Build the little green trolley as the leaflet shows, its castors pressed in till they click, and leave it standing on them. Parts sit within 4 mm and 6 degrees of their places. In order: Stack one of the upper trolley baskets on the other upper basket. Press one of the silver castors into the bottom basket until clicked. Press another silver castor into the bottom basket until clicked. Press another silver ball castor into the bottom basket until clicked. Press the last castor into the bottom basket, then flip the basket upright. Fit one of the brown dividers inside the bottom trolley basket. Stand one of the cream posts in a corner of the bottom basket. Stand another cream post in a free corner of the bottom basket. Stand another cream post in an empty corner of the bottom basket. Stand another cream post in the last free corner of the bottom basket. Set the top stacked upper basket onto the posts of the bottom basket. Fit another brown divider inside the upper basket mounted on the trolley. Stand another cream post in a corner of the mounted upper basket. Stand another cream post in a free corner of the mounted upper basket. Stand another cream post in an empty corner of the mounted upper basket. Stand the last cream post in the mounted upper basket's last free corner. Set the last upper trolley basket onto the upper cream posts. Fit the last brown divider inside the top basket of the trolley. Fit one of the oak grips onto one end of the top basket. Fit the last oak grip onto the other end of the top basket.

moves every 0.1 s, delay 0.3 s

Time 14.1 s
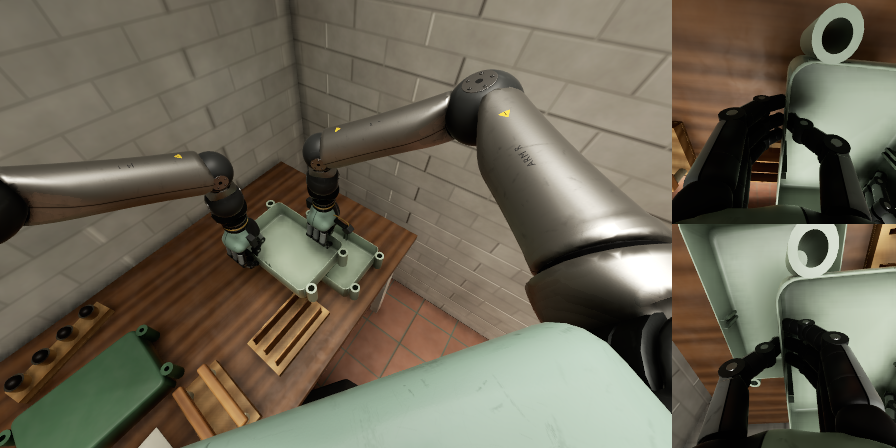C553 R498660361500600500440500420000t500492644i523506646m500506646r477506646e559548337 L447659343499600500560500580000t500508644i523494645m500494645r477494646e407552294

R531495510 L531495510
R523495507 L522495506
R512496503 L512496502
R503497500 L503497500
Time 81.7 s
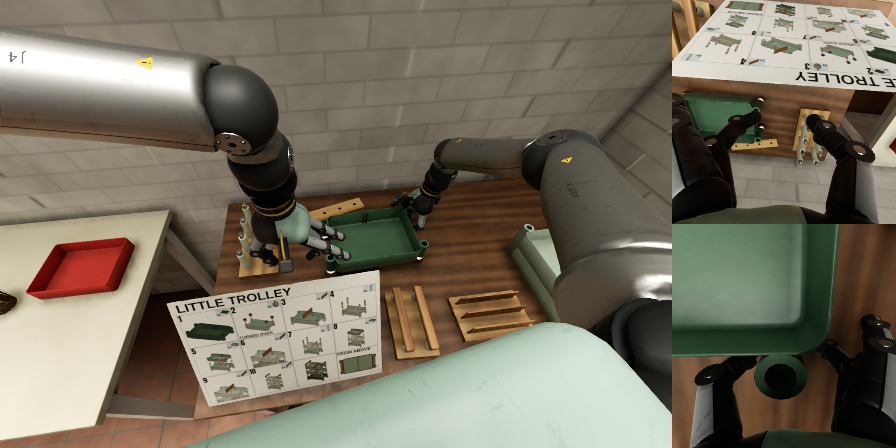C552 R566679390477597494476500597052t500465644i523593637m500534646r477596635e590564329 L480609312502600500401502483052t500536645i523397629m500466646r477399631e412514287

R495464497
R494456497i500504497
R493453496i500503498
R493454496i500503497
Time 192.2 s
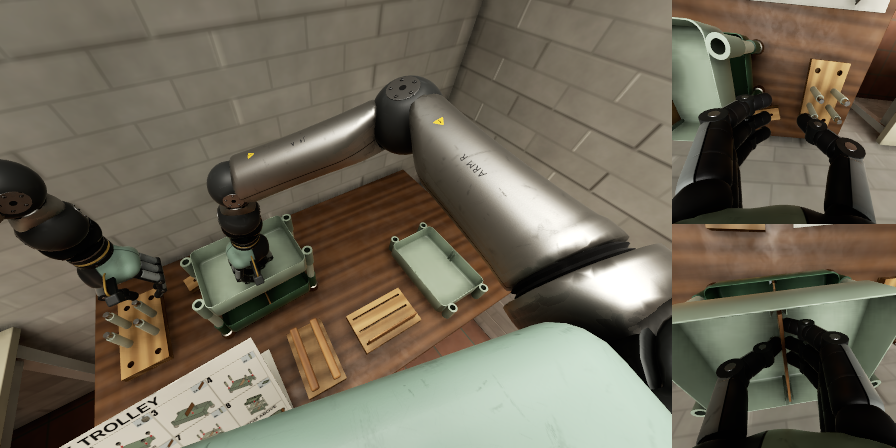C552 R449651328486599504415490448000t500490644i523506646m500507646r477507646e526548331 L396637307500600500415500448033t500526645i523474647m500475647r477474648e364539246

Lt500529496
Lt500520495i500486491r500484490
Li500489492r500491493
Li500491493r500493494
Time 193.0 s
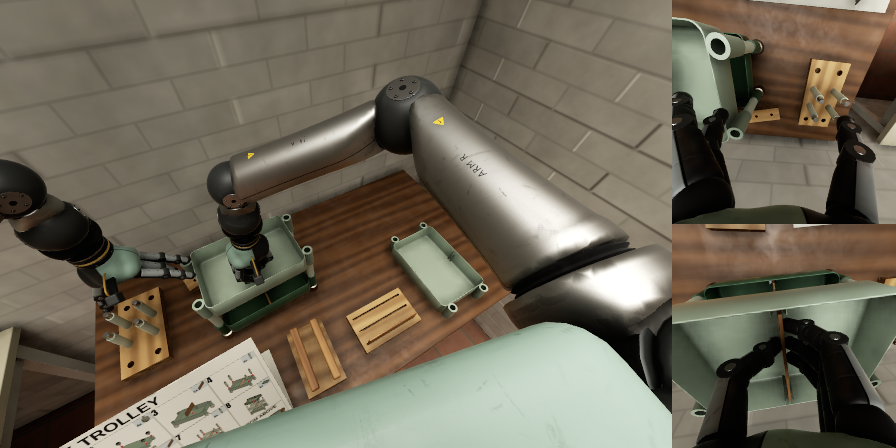C552 R449651328486599504415490448000t500490644i523506646m500507646r477507647e526548332 L395637307500600500415500448126t500574646i523398629m500427647r477399631e364539246

Rt500499500i500501500m500501500r500501500 L464518509500518500500t500490499m500510499
R501499499t500499500i500501500m500501500r500501500 L460520509500519500500t500491499m500510499
Rt500497500i500503500m500503500r500503500 L460522509501520501500t500493500m500510500
Rt500493500i500509500m500508500r500508500 L464527509501519501500t500494500m500510500
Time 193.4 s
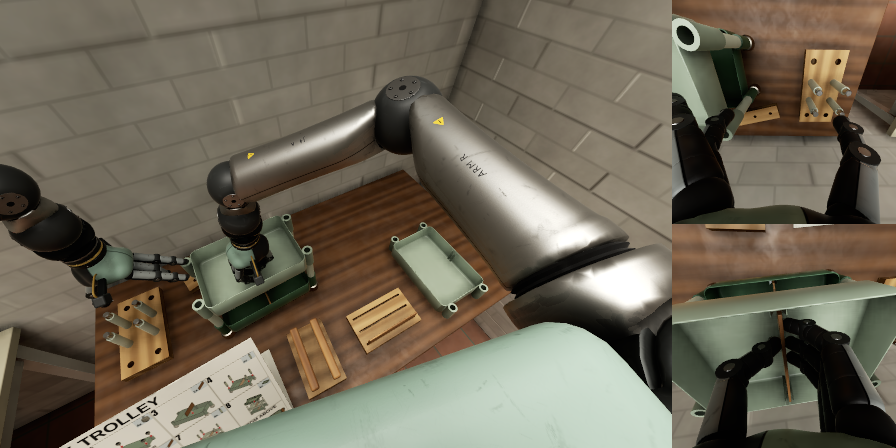C552 R449651328486599504415490448002t500488644i523507647m500508647r477509647e526548331 L386642310500600500407500463111t500566645i523397629m500437647r477397629e364541245

R501496500t500489500i500511500m500511500r500511500 L469532508500516501500t500494500m500511500
R501487500t500490500i500511500m500511500r500510500 L476537505500512501500t500493500m500512500
R502477500t500494500 L485538503501508501500t500492499m500512500
R502467499e503478499 L493532501501504501500t500491500m500512501
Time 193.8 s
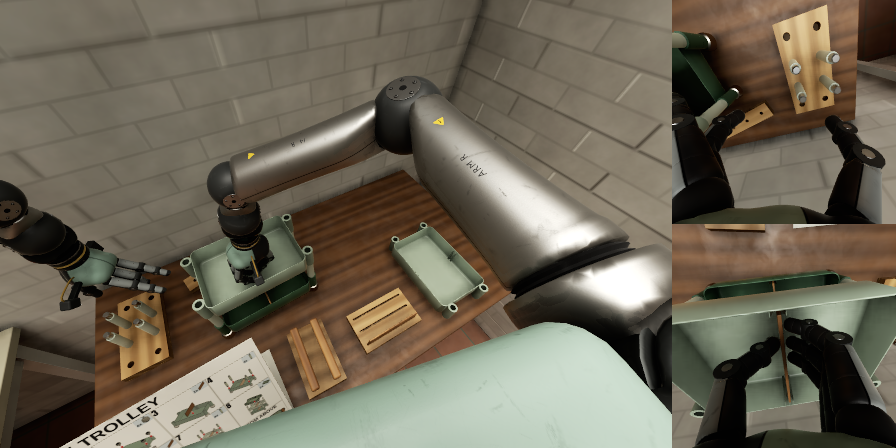C552 R449651328486599504415490448011t500484645i523513646m500513646r477513647e526548331 L368654314500600500400500490091t500557645i523397629m500449646r477397629e365547250

R502462498i500502500 L498523500t500491500m500511500
R501466499 L501511500501501500500t500491500m500511500
R502475499 Lt500491500m500505500
R501486499 L501499499t500491500m500504500
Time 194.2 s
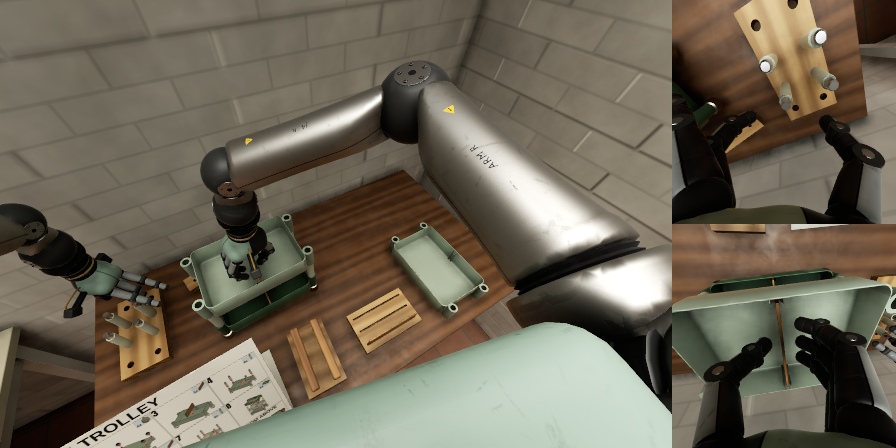C552 R449640328485599504415489448027t500476645i523521646m500522647r477521647e528539331 L362669315500600500400500501068t500549645i523397629m500464647r477397629e367554254

L501499499t500490500
R501499500 Lt500489500m500502500
Lt500499499m500504499
Lt500495499i500502502m500510498r500502502
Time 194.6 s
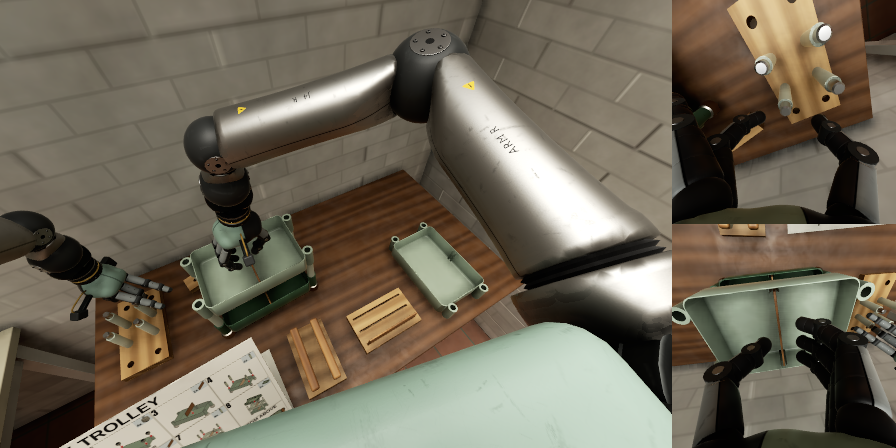C552 R449631328486599504415490448028t500476645i523522646m500522647r477522647e529536331 L362671315500600500400500501051t500539645i523397629m500471647r477397629e367555254

Lt500498500i500501500m500500501r500501500
R502499499 L502498499t500495501m500497501
Li500498498r500498498
Lt500497500i500498498r500498498
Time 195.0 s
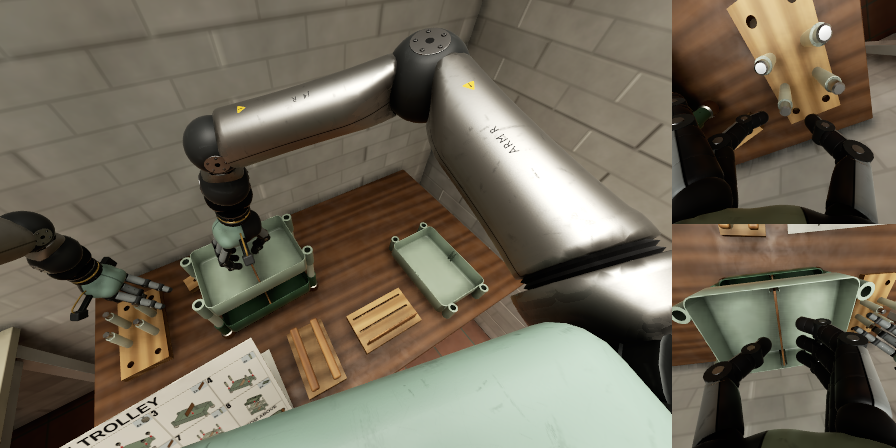C552 R449631328486599504415490448028t500476645i523522647m500522647r477522647e529536331 L362671315500600500400500501037t500532645i523399630m500478646r477399630e367555254

hold
hold
L501507499i500496496m500501500r500496496
L500517499499499500500t500496499i500496497m500507498r500496497
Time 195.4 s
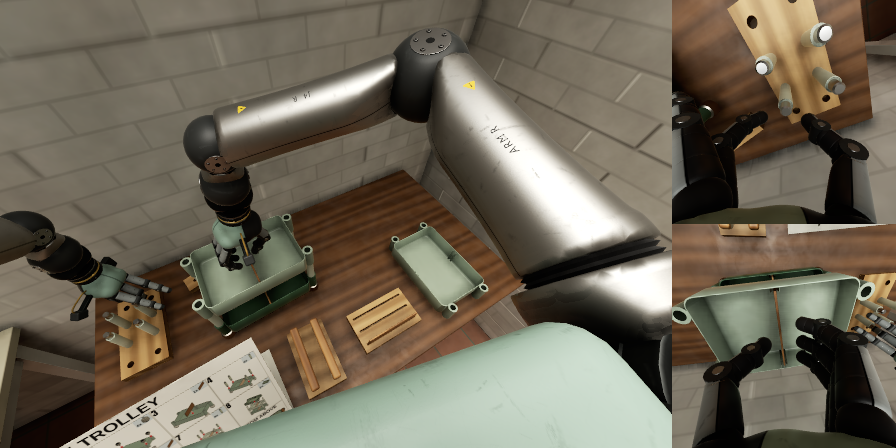C552 R449631328486599504415490448028t500476645i523522647m500522647r477522647e529536331 L362671315500600500400500501038t500529645i523401633m500473647r477401633e367554254

L500524499t500499500i500496496m500502500r500496496
L501526500t500498499m500503499
L501522499500500501500t500493499i500501500m500509498r500501500
R502499499 L501515500t500499500i500499499m500501500r500498499
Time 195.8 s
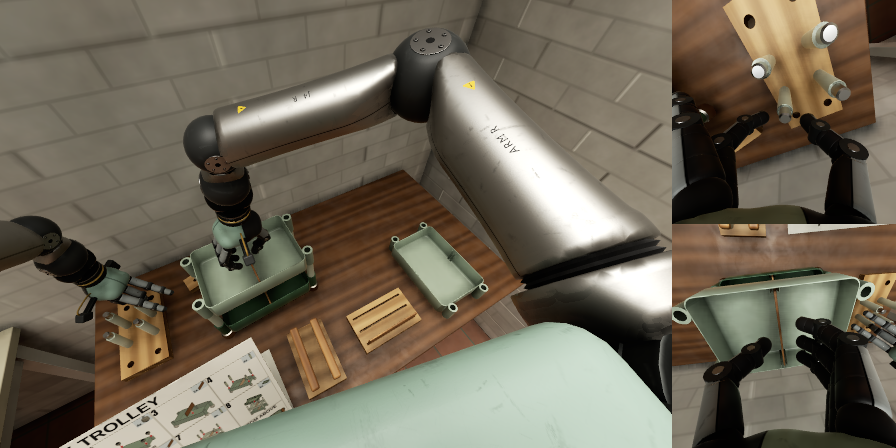C552 R449631328486599504415490448028t500476645i523522647m500522647r477522647e529536331 L362678315500600499400500500033t500527645i523400631m500477646r477400631e368559257

L501508499t500496500i500501501m500506499r500501501
Lt500502501i500498499m500495502r500498499
Lm500495501
Li500499499
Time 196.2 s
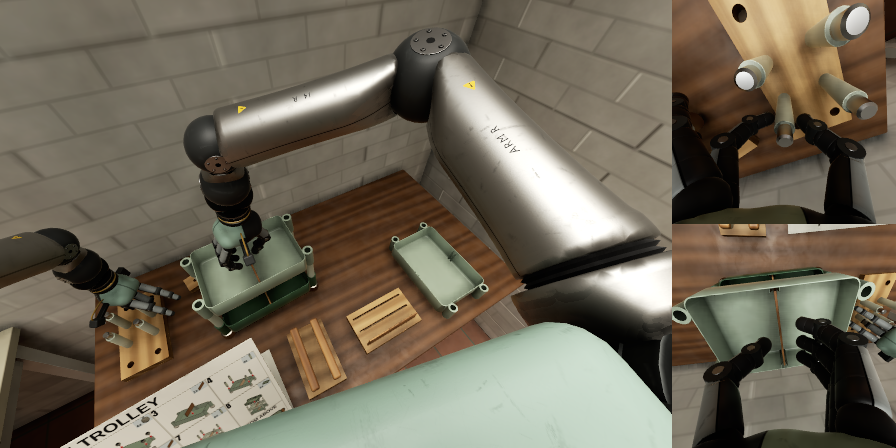C552 R449631328486599504415490448028t500476645i523522647m500522647r477522647e529536331 L362686315500600499400500500026t500524644i523399630m500481645r477398630e370564259

Lt500499500m500502500
L501499499t500495500m500505500
L501500499
Lt500495500m500505500
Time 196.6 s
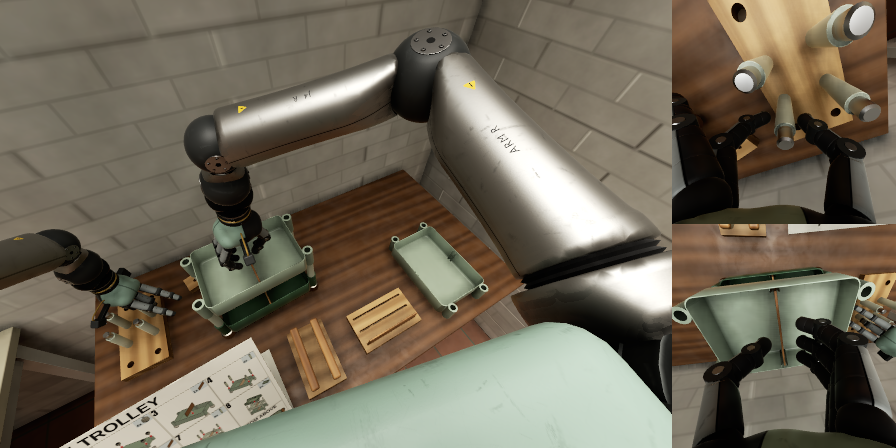C552 R449631328486599504415490448028t500476645i523522647m500522647r477522647e529536331 L362686315500600499400500500029t500525645i523400631m500478646r477397629e370564259

Lt500495500m500505500
Lt500495500m500505500
Lt500493498i500497497m500511496
Lt500477489i500499499m500535480r500503503
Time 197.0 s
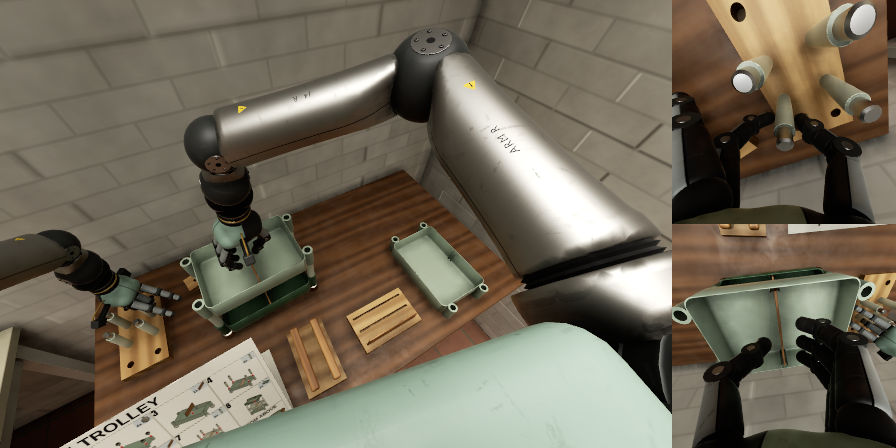C552 R449631328486599504415490448028t500476645i523522647m500522647r477522647e529536331 L362686315500600499400500500020t500520645i523401632m500483647r477397629e370564259

Lt500464477i500502502m500551459r500506505
Lt500460472i500505504m500553452r500507506
R503499499 L501496499t500460472i500506504m500554451r500506505
R511501501500500499500 L501485499t500461474i500506504r500506505
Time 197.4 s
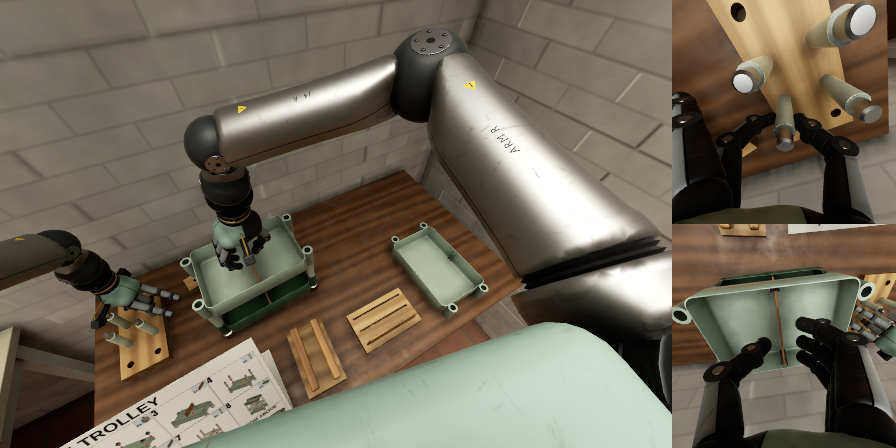C552 R449631328486599504415490448028t500476645i523522647m500522647r477522647e529536331 L362686315500600499400500500014t500517644i523403634m500485646r477401632e370564259

R521502503500500498500 L502473500t500462474i500505504r500507505
R532503504499500497500 L503461501i500507504
R540505505499500496500 L505454502
R544506506499500495500e524498505 L508451505r500504502
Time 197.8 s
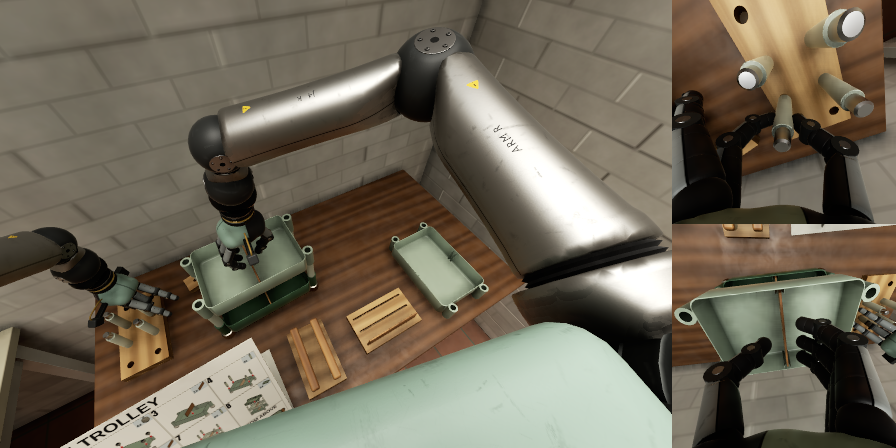C552 R453632329487599503415491448028t500476645i523522647m500522647r477522647e533536332 L362681315500600499400500500014t500516643i523409639m500485646r477408638e369560257

R545506507499500495500e525497504 L511451508i500504502r500504502
R543505507499500495500 L515453512i500505502r500504502
R540506506499501495500 L520455517r500505503
R532504505499501496500 L526460522500501500500i500504502r500505503
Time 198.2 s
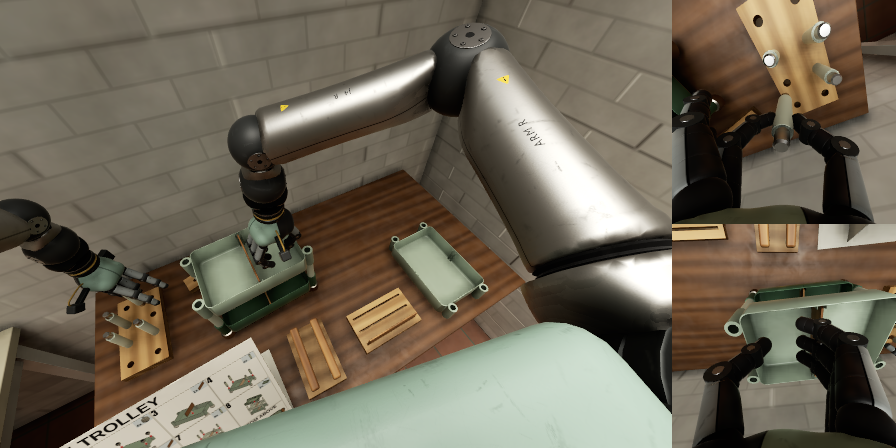C552 R471634332494600502415496448028t500476645i523522647m500522647r477522647e544535335 L364661318499600500400499501014t500516643i523416642m500485646r477413641e366550253

R525503503499500497500 L529466526
R514501501 L533472529500501500500
L536478531
L536484530500501500500
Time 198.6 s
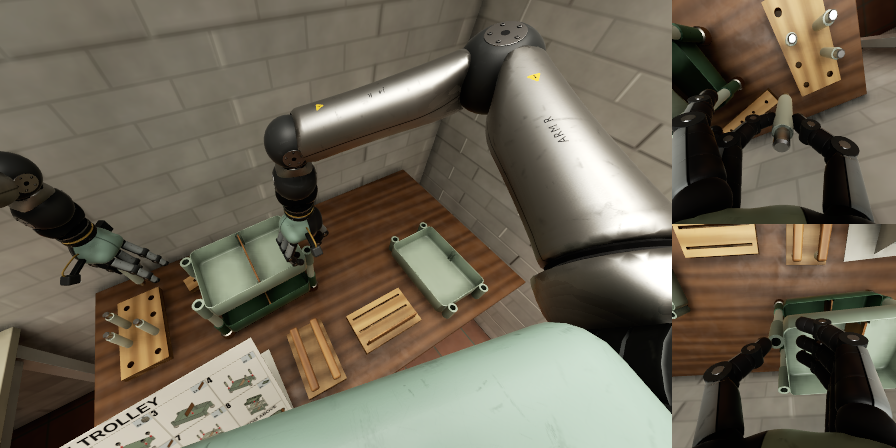C552 R486636334500600500414500448028t500476645i523522647m500522647r477522647e553535336 L376642329499600500400499501014t500516643i523421645m500485646r477419644e369543259

L538486531
L540487529500502500500e531495534
L542487527e534489532
L543486525500501500500e535488529
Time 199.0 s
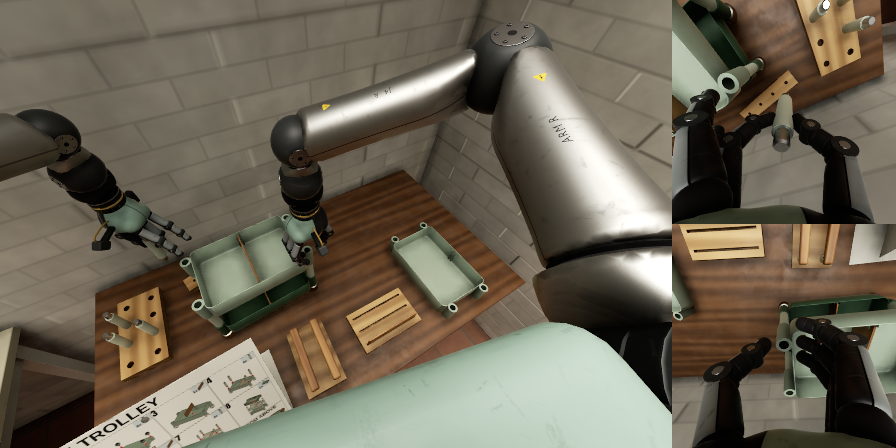C552 R486636334500600500414500448028t500476645i523522647m500522647r477522647e554535335 L390636341500600500400500503014t500516643i523422645m500485646r477419644e379540272

L545486524e536492527
L546487521501501500500e535496525
L545487519501502500500e536496523
L546487517e540492522
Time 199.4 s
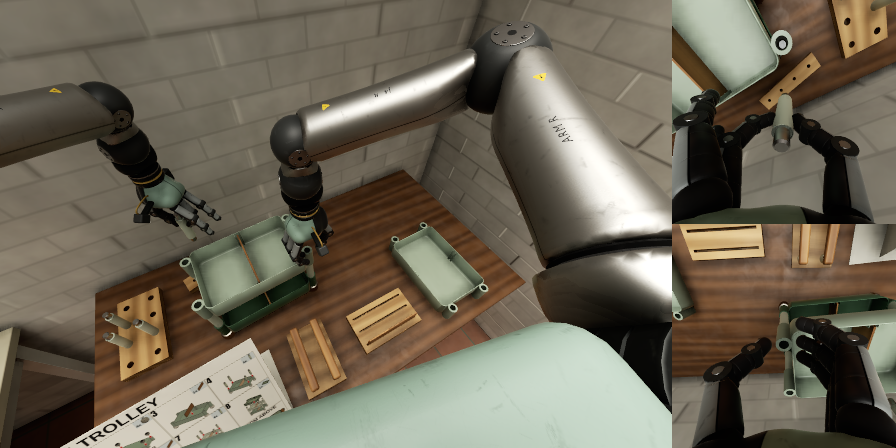C552 R486636334500600500414500448028t500476645i523522646m500522647r477522647e553535335 L408630353500600499400500505014t500516643i523422645m500485646r477419644e393535284

L547487516500501500500e542493520
L548487514500501500500e542497518
L548487513
L549487511501501500500
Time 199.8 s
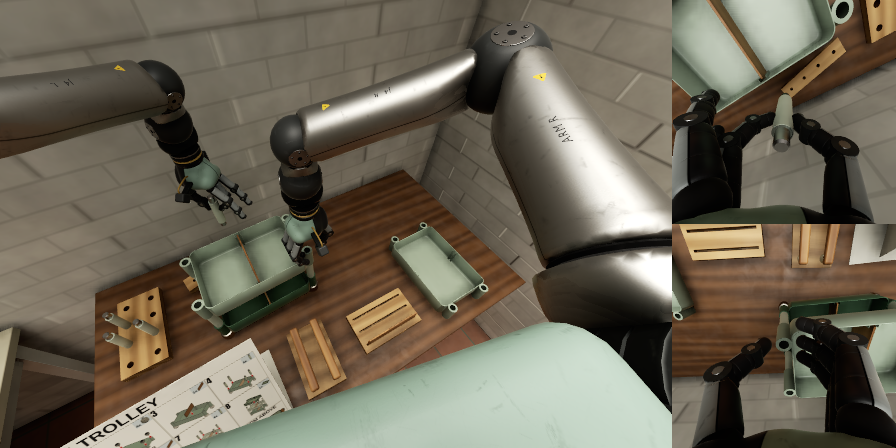C552 R486636334500600500414500448028t500476645i523522647m500522647r477522647e553535335 L428626362500600499400500507014t500516643i523422645m500485646r477419644e409532292

R500499499 L548488510501501500500e545496511
L547489510500501500500e550497509
L543491509500501500500
L531501506
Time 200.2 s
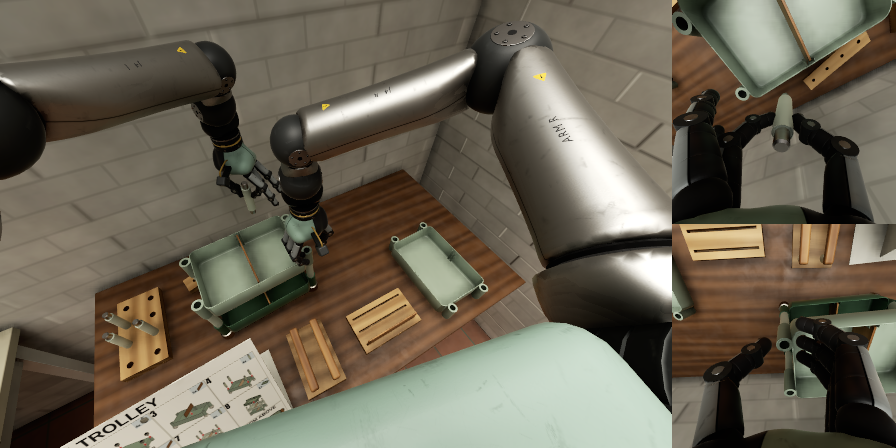C553 R486636334500600500414500448028t500476645i523522647m500522647r477522647e553535335 L449620367500600500400500508014t500516643i523422645m500485646r477419644e426530298

L517511502
L506510500501501499500
hold
hold
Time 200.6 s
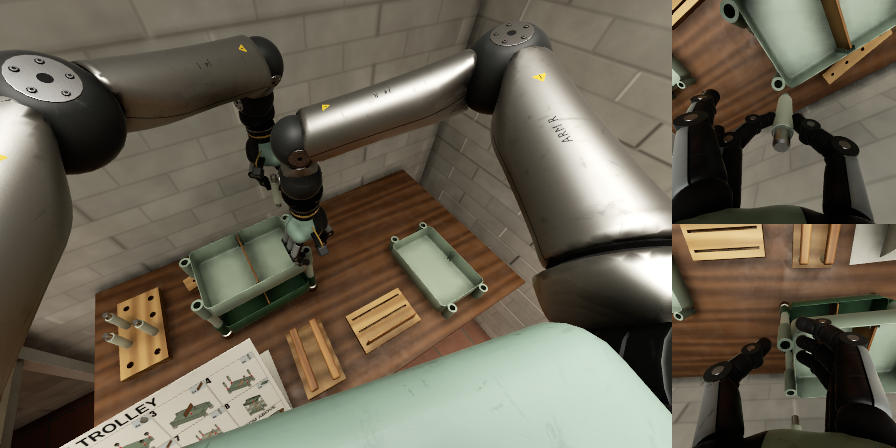C553 R485637334500600500414500448028t500476645i523522646m500522647r477522647e552535335 L463621371499600499400500509014t500516643i523422645m500485646r477419644e440533301

L499499497500500500500
hold
hold
L500499498
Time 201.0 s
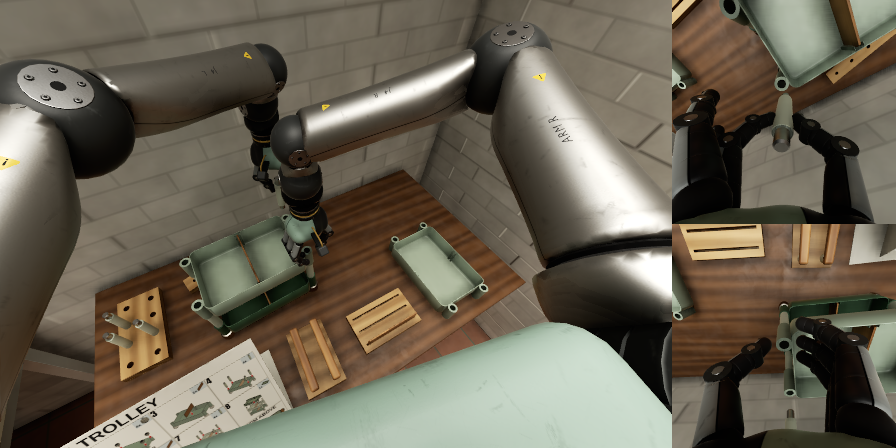C552 R486636334500600500414500448028t500476645i523522647m500522647r477522647e553535335 L464622371500600500400500510014t500516643i523422645m500485646r477419644e440533301

hold
R499499498
R498499498
hold
R499500499
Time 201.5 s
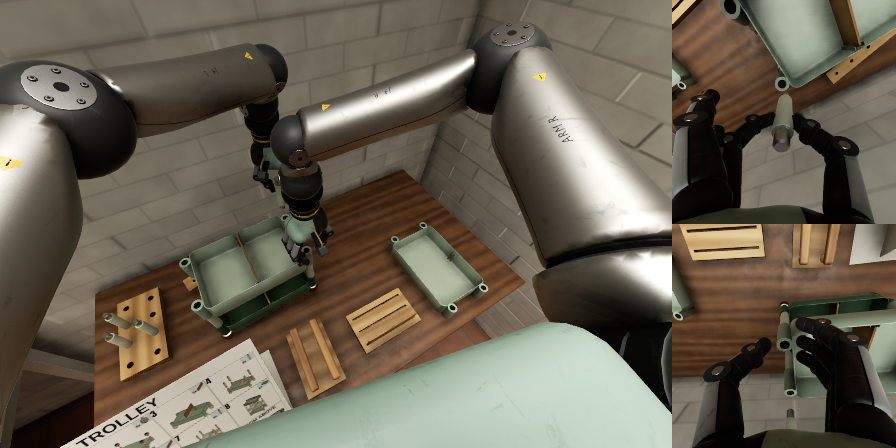C553 R486637334500600500414500448028t500476645i523522647m500522647r477522647e553535335 L464622371500600500400500510014t500516643i523422645m500485646r477419644e440533301

hold
hold
L500505492500500498500
L502511486500500496500
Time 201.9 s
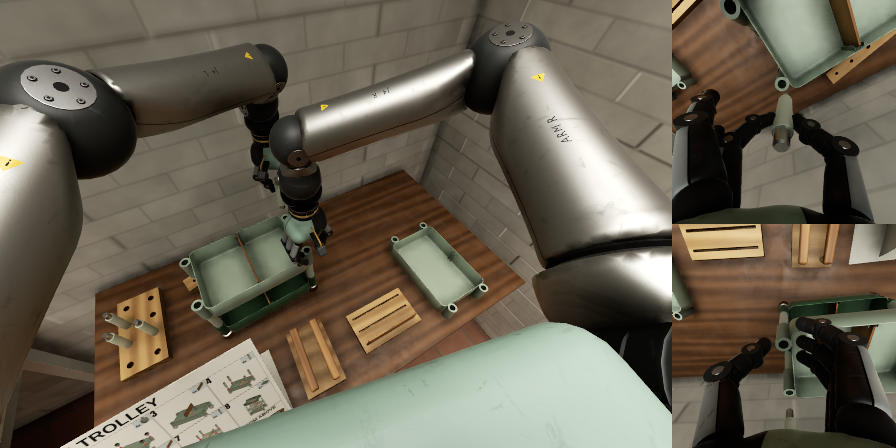C552 R485637334500600500414500448028t500476645i523522646m500522647r477522647e553536335 L464622371500600500400500510014t500516643i523422645m500485646r477419644e440533301

L501512489
L500511494t500462475m500554450
L500511497499500499500
R501499499 L500510498
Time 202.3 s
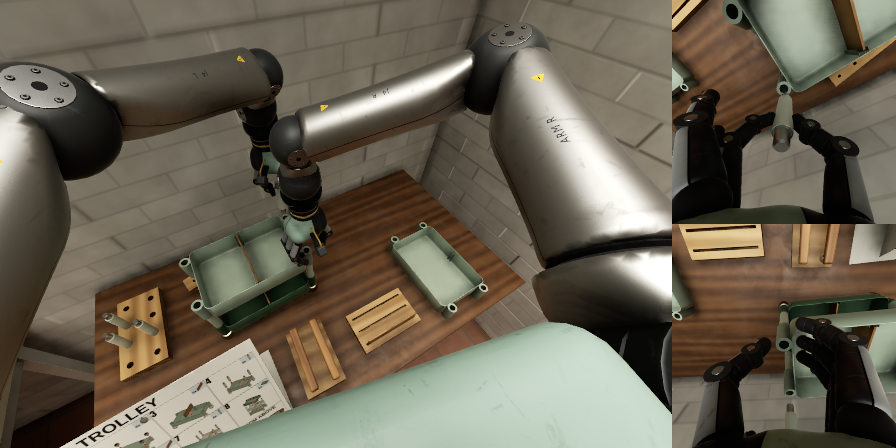C553 R485637334500600500414500448028t500476645i523522647m500522647r477522647e552536335 L464625368503600500401503510014t500516643i523422645m500485646r477419644e434534300

L500509498
L500509498
L499508498
L500507498
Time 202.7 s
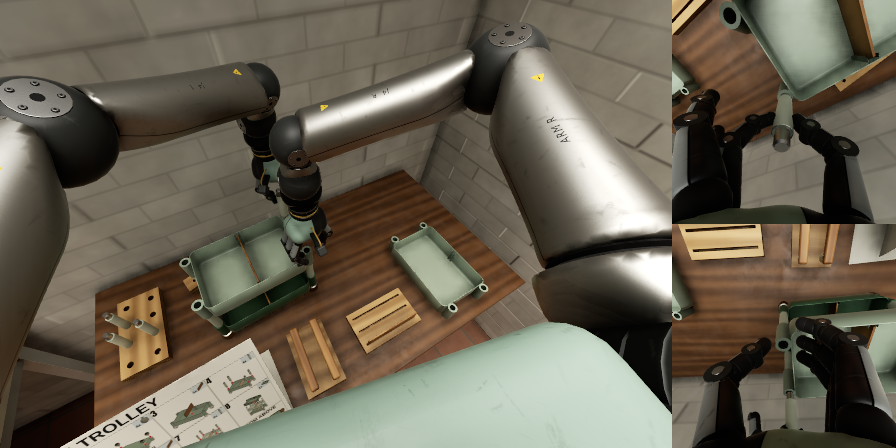C553 R485637334500600500414500448028t500476645i523522647m500522647r477522647e552535335 L464631368504600499401505509014t500516643i523422645m500485646r477419644e433537301

L500505498
hold
hold
Lt500479490m500535480
